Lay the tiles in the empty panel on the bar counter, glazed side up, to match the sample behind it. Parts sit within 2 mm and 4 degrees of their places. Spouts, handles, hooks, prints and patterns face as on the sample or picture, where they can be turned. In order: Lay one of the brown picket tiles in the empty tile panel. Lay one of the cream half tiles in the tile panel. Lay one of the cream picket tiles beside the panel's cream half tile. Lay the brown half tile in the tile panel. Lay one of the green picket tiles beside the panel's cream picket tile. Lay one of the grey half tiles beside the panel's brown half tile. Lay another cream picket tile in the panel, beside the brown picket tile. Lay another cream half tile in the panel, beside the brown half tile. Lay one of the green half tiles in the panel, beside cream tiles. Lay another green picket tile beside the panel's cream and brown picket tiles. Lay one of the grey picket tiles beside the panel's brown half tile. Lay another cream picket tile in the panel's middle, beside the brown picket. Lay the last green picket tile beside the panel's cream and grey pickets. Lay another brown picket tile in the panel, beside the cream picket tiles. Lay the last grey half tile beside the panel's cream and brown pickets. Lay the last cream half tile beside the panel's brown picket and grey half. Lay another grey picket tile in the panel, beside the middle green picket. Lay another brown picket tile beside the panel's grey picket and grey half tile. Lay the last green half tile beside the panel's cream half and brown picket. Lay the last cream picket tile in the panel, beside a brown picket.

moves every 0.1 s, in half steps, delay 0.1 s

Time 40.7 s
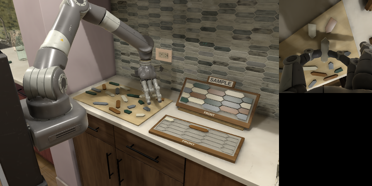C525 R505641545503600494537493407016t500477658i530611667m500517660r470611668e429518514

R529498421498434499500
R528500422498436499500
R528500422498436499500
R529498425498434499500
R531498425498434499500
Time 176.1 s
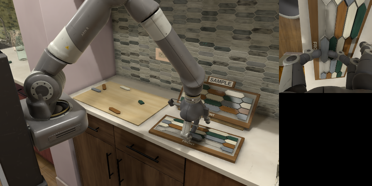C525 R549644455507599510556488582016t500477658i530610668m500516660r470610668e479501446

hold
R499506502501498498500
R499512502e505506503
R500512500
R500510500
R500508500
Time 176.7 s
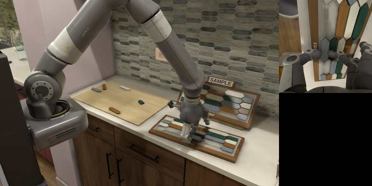C525 R549646455507599510555487582016t500477658i530610668m500516660r470610668e480502446

hold
R500502500
hold
hold
hold
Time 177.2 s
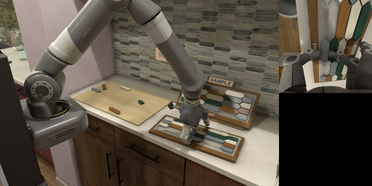C525 R549648455507599510555487582016t500477658i530610668m500516660r470610668e481503446

Rt500501499m500498499
Rt500501500m500499500
R500498500t500498500m500502500
Rt500497500m500503500
Rt500495500i500501499m500506500r500501499
Rt500491500i500507495m500511500r500507495
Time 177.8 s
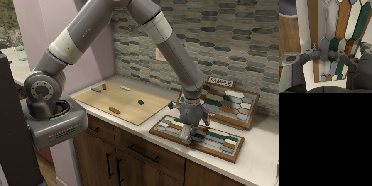C525 R549647455507599510555487582019t500476658i530610668m500518660r470610668e481503446

Rt500494500i500510493r500511492
Ri500509494r500511492
Rt500499500i500507494r500507494
Ri500505496r500504496
Rr500503497
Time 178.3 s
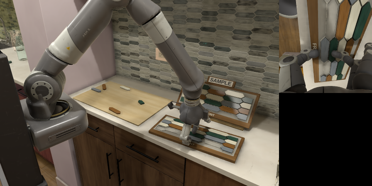C525 R549647455507599510555487582037t500469658i530621659m500529660r470621660e481503446

hold
hold
R500498500r500505496
R499492502500498500500
R495484504500496500500r500503497
R485478512500486500500r500500499
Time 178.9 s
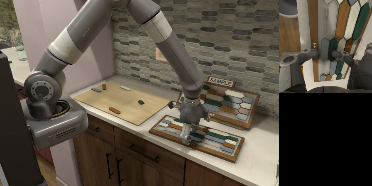C525 R549646455507599510554487583037t500468658i530625657m500529660r470625657e480502446

R471476521499472502500
R454478532499458502500
R443486541499446502500r500501500
R437492547499438502500
R432496551499434502500
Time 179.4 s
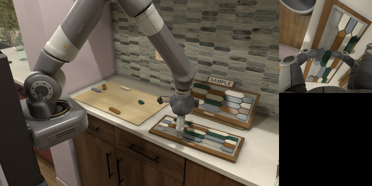C525 R537641463503599511520488597037t500468658i530625657m500529660r470626656e474497445

R432498551499434502500
R432500551498434499500
R432500551498434499500
R432500551499434502500
R432500551499436502500
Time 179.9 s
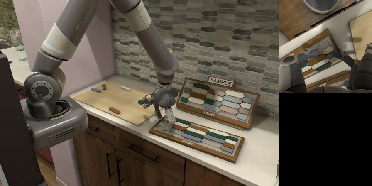C525 R520641476497600509462490592037t500468658i530624657m500529660r470625657e468493446

R432500551498436499500
R431500552498434499500
R431500552500434500500
R432500551500434500500
R432500551500436500500
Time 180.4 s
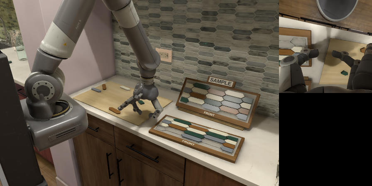C525 R499641492493600504411492545037t500468658i530624657m500529660r470625657e463490450

R431500552500436500500
R432500551500434500500e483496529
R430500550500434500500e483498529
R429498551501436498500e488500525
R432498551501436498500
